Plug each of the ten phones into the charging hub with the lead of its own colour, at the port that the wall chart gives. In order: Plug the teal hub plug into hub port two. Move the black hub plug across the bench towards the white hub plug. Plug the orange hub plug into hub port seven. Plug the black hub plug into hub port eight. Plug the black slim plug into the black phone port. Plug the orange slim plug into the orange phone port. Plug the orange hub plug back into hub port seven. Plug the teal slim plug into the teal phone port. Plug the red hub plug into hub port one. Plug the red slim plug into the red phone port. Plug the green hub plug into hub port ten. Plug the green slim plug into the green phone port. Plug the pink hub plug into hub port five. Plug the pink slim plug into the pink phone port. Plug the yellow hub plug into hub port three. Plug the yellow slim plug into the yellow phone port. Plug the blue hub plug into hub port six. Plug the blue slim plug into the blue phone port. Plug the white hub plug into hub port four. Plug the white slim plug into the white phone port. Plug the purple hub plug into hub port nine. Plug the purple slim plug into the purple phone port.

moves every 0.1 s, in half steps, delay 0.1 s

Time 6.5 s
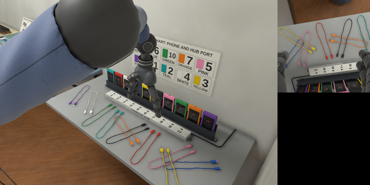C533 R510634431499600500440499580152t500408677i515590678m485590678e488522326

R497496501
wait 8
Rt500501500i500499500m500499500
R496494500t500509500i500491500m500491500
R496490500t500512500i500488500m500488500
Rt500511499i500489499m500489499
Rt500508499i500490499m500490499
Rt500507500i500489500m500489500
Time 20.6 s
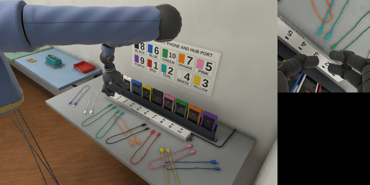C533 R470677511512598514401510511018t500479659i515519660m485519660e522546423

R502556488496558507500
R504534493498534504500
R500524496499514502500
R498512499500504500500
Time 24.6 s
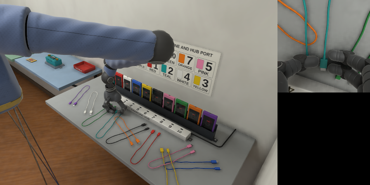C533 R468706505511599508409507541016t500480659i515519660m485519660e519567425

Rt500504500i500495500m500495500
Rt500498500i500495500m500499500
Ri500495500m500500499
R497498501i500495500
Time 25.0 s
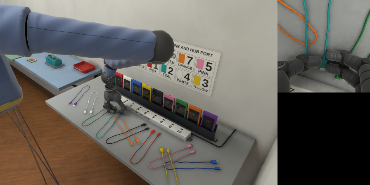C533 R468706505511599508409507541008t500484659i515512660m485515661e519567425

Rt500501499i500501500m500499499
Rt500505498i500499499m500496499
Rt500508496i500497497m500493497
Ri500495497
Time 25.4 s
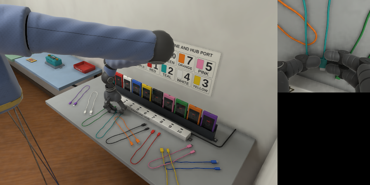C533 R468706505511599508409507541007t500483658i515510660m485514660e519567425

Rt500508496m500493497
Ri500494497m500492497
Rt500509496
Rt500509495i500493496m500491496
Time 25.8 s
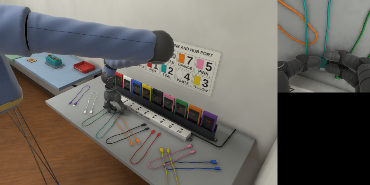C533 R468706505511599508409507541006t500483658i515510660m485514660e519567425

hold
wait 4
R501492503
R507486508
R518480517
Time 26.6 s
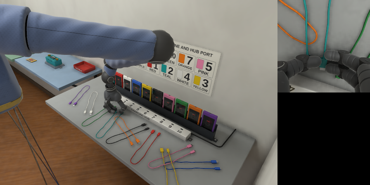C533 R469705505510599508409506541006t500484658i515510660m485514660e519567425

R527482522
R527494522
R524506518
R516510513
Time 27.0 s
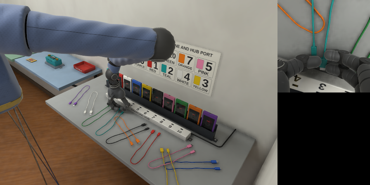C533 R474704509510599507409506541006t500484658i515510660m485514660e520565425

R508508507
R501502503
hold
hold
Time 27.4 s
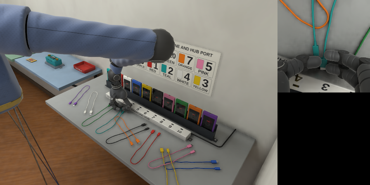C533 R476705511510599507409507541006t500484658i515510660m485515661e519566425

hold
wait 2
R496498498
hold
hold
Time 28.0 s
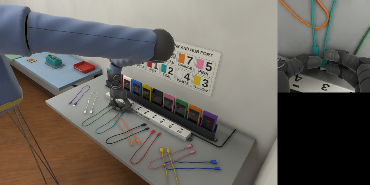C533 R476705510511599508409507541006t500484658i515510660m485515661e519566425

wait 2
Rt500508496i500495497m500492496
Rt500503498i500501498m500497497
Rt500497500i500507500m500503499
Rt500495500i500509500m500505499
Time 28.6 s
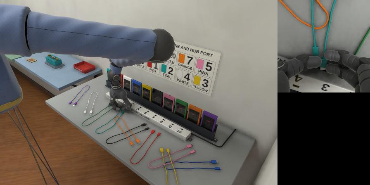C533 R476705510511599508409507541006t500484658i515510659m485515661e519566425

R497498501t500494501i500509501m500505500
Rt500496501i500505500m500503500
Ri500502500
hold
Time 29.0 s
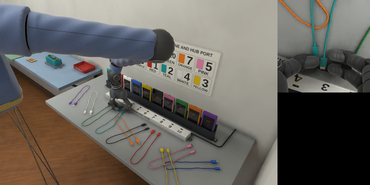C533 R476705511511599508409507541018t500479658i515520660m485520660e519566425

hold
Rt500499501
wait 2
R498490499
R500482500
R499484502t500500501
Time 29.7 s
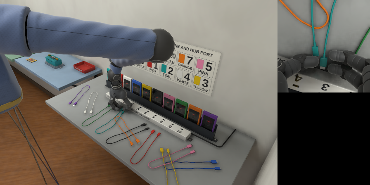C533 R476705510511599507409507541019t500478659i515520660m485520660e519566425

Rt500501500
hold
R497496501
Re502498496
hold
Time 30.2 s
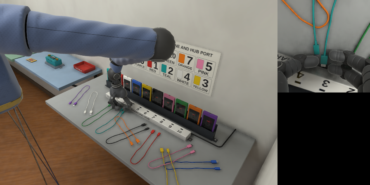C533 R476703511511599508409507541018t500479659i515520660m485520660e520565425

R496500498500502500500
R496504498500504500500
R496508498500504500500
R496508498500504500500
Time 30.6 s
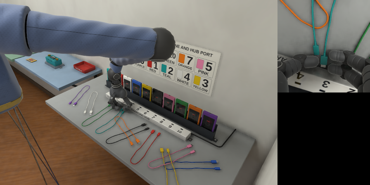C533 R476704510510599507410506542018t500479659i515520660m485520660e520565425

R496508498
R496506500
R497496501
R497496501
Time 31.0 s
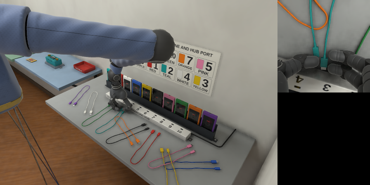C533 R476705510511599507410506544018t500479658i515520660m485520660e519567425

hold
hold
hold
hold
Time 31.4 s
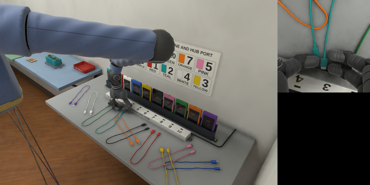C533 R476705510510599507410506544018t500479659i515520660m485520660e519567425

R495498497t500501500i500499500m500499500
R494498494t500505500i500495500m500495500
R494498494
Rt500504500i500495500m500495500
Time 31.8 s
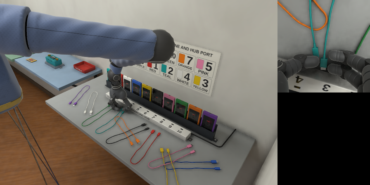C533 R476705510510599507410506544015t500481658i515518660m485518660e519567425

Rt500503500i500495500m500495500
Rt500498500i500495500m500500501
Ri500495500
Ri500495500m500501499
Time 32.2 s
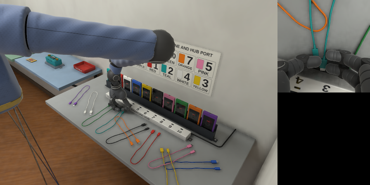C533 R476705509510599507410506544007t500484659i515512660m485515661e519567424

Rt500502500i500500499m500498499
Rt500506498i500498498m500495498
Rt500509496i500496497m500492497
Rt500509495i500495497m500491496
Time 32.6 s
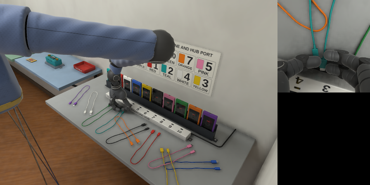C533 R476705509510599507410506544006t500484658i515509659m485515660e519567424

Rt500509495i500496498
Rt500509495i500497499m500490495
hold
Rt500507496i500499500m500492496
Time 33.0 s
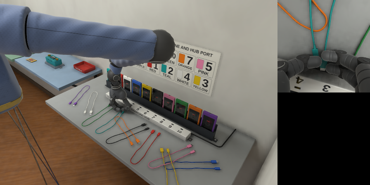C533 R476705509510599507410506544003t500485659i515504656m485515661e519567424

Rt500502499i500501500m500497499
Rt500499500i500502500m500501500
Rt500498500i500504500m500502500
Rt500496500i500505500m500504500
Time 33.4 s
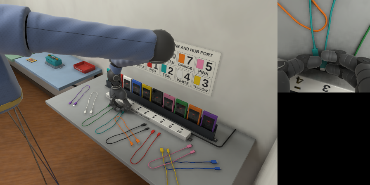C533 R476705509510599507410506544003t500484659i515504656m485515661e519567424

Rt500495500i500505500m500505500
Rt500493500i500511502
Ri500510503m500501499
Rt500496500i500508503
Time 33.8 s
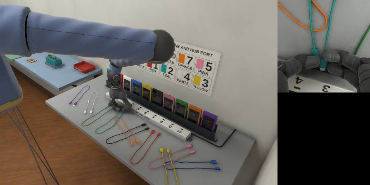C533 R476705509510599507410506544013t500480658i515510657m485520661e519567424

Ri500504502
Rt500499501i500502501
Rt500501501i500502501
hold
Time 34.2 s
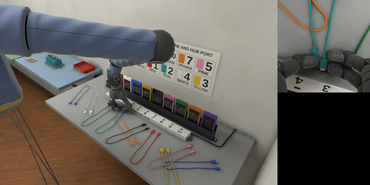C533 R476705509510599507410506544020t500476658i515518660m485519660e519567424

Rt500502500
R497498501
R497494501
R496474503t500501500
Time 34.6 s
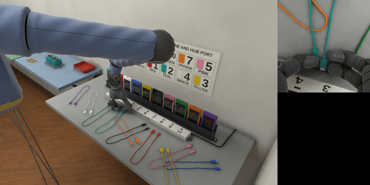C533 R476705509510599507410506544019t500478659i515519660m485519660e519567424

R500452504t500501500
R506430515
R508422523e506452506
R508436523e504456509
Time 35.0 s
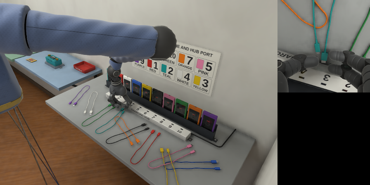C533 R476697511510599508410506544018t500479658i515519660m485519660e520562424

R505458519e501478507
Re501492503
R498494504
R498498499
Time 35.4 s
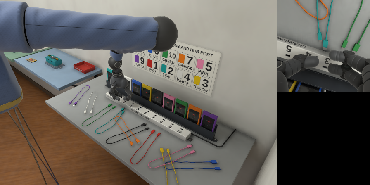C533 R478688515510599507410506544018t500479658i515519660m485519660e521556426

hold
hold
Re502524485
Re500548475
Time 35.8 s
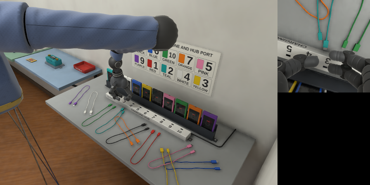C533 R478688514510599507410506544018t500479658i515519660m485519660e521555426

Re498556474
Re497554476
R496498500e495552479
Re494554478
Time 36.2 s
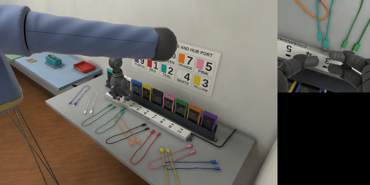C533 R478688514510599507410506544018t500479658i515519660m485519660e521565421

Re495546481
hold
hold
hold
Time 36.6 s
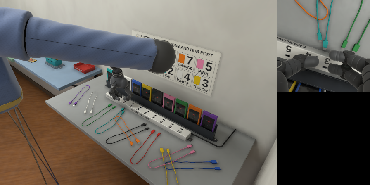C533 R478688514510599507410506544018t500479658i515519660m485519660e520573418

R496508495500502500500
R492520489500504500500e500498500
R491538484500508500500e501494503
R489548483501508498500e497508501
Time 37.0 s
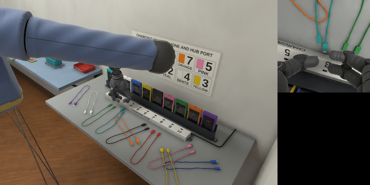C533 R477691513510599507411506546018t500479658i515519660m485519660e520573418

R491554484501506498500e494526494
R492548489500504500500
R496532495
R495520497
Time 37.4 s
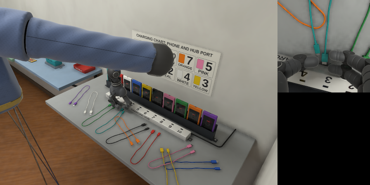C533 R476702510511599506413507550018t500479658i515519660m485519660e519576419

hold
hold
R497496501
hold
R497498501
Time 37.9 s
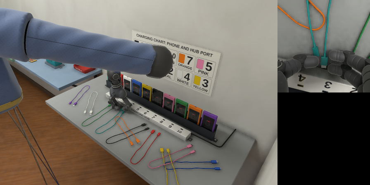C533 R476703510511599507413506550018t500479658i515519660m485519660e518578418

R497502501500502500500
R496506500
R496508498
R498506499
R498506499
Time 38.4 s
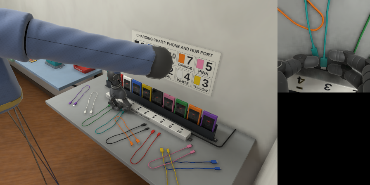C533 R476705510511599506414506550018t500479658i515519660m485519660e518579418

R497506501
R497496501
Rt500499502
hold
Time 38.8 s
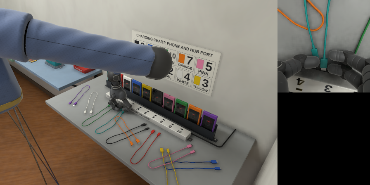C533 R476705510511599506414506550017t500480658i515519660m485519660e518580419

hold
hold
hold
R496498498t500504501i500496500m500496500
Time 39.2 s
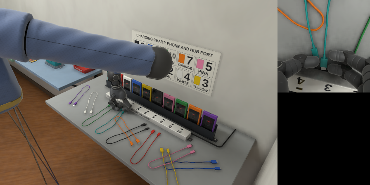C533 R476705510511599506414506550017t500479658i515519660m485519660e518579418

Rt500505500i500495500m500495500
Ri500495500
Rt500504500i500495500m500495500
Rt500499500i500495500m500499500
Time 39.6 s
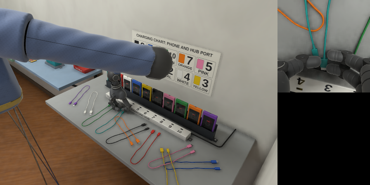C533 R476705510511599506414506550009t500484658i515515660m485515660e518579418

Rt500498500i500495500
Ri500495500
Rt500501499i500499499m500498499
Rt500505498i500498498m500496498
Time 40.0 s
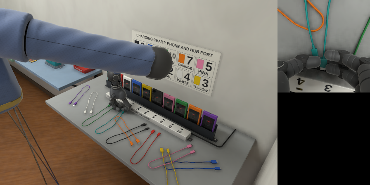C533 R476705510511599506414506550007t500483658i515510660m485515660e518579418

Rt500509496i500496497m500493497
Rt500509496i500495497m500492496
Rm500491496
Rt500509495i500497498m500490495
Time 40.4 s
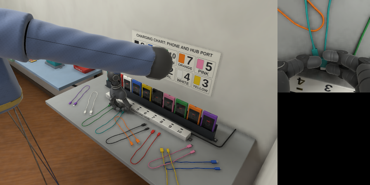C533 R476705510511599507414506550004t500484658i515506658m485515661e518579418

Ri500498499
R496498500m500489495
R492494502
R487488507
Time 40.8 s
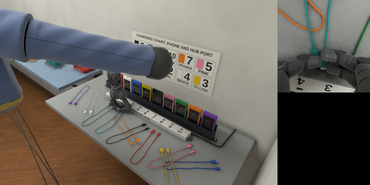C533 R476705510511599507414506550002t500485658i515503656m485515661e518579418

R477484512
R469484519
R467496518i500499501m500487493
R473506515
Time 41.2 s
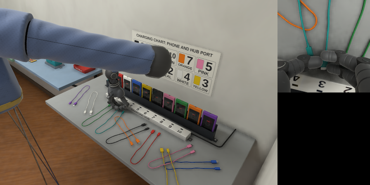C533 R472703512511599507414506550001t500486658i515503656m485517662e517579422

R482512508
R491508504t500508497i500499500m500486492
R495504502
hold
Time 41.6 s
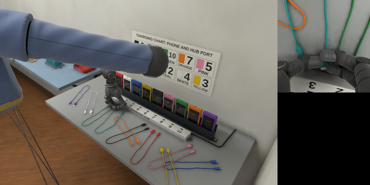C533 R469705514511599506414506550001t500486658i515502657m485516662e515581425

hold
hold
hold
R497498501
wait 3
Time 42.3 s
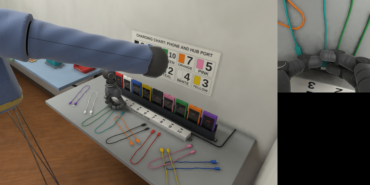C533 R468705515511599507414506550001t500486659i515502657m485516661e515581425

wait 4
Rt500506497m500490496
Rt500502499m500497499
Rt500499500i500501500m500501500
Rt500497500i500503500m500503500
Rt500496500i500504500m500504500
Rt500495500i500506501m500506500
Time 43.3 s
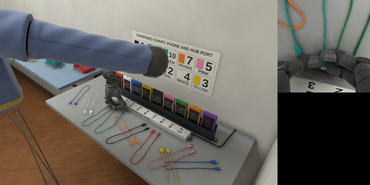C533 R468705515511599507414506550003t500484660i515503657m485516661e515581425

Rt500495499i500513502m500508499
Rt500497499i500513502m500507499
Ri500510502m500506499
Rm500501500
